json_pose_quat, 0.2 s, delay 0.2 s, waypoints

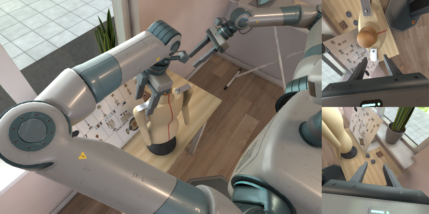R 526 -329 273, 41 53 -74, 79 -62 0, 59. L 482 75 378, 14 15 -98, -94 34 -9, 62. Base. Camera 194 383 948, 34 -48 -81, -79 -62 4
{"right": {"position": [0.526, -0.329, 0.273], "rotation": [0.158, -0.839, -0.408, -0.323], "gripper": 0.059}, "left": {"position": [0.482, 0.075, 0.378], "rotation": [0.102, -0.574, 0.812, 0.019], "gripper": 0.062}, "base": [0.000, 0.000, 0.000]}

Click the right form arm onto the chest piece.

{"right": {"position": [0.527, -0.328, 0.273], "rotation": [0.157, -0.840, -0.408, -0.322]}, "left": {"position": [0.478, 0.050, 0.381], "rotation": [0.007, -0.571, 0.821, 0.004], "gripper": 0.040}, "base": [0.000, 0.001, 0.000]}
